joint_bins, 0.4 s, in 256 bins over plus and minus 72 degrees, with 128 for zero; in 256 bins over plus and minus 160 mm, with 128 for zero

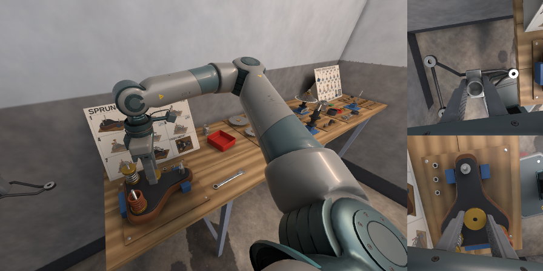R joints 109 35 -95 122 -73 87 19, 481 -125 108, -1 0 -100, -91 41 1, 45. L joints 109 39 -89 99 107 -100 53, 594 209 184, 0 0 -100, -14 -99 0, 30. Torso joints 574. Base. Head -38 35. Camera 125 -55 487, 64 -51 -57, -62 -79 0

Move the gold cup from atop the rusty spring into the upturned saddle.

123 129 126 129 122 126 129 69 128 128 128 128 128 128 128 0 128 128 128 128 128 128
